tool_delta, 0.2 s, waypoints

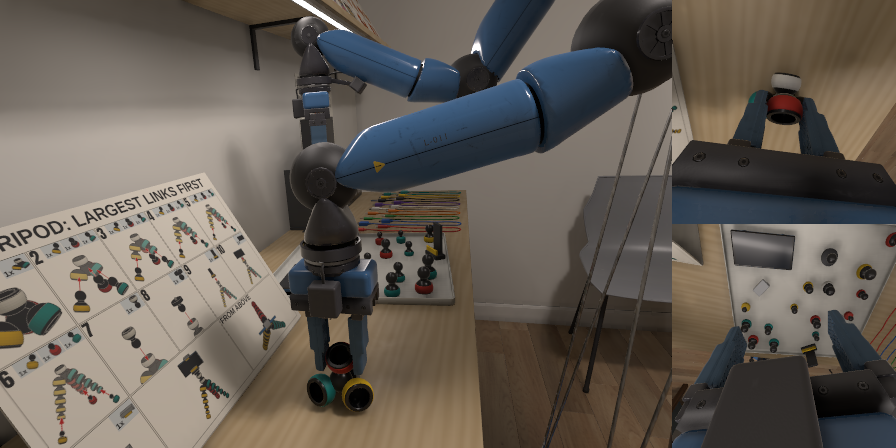R -39 84 849, -1 100 -1, -6 1 100, 94. L -16 291 442, 0 100 0, 96 0 -28, 37. Base. Camera 1167, -2 26 96, 100 8 0

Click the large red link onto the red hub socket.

R499486520510503488490 L506500475506504499463
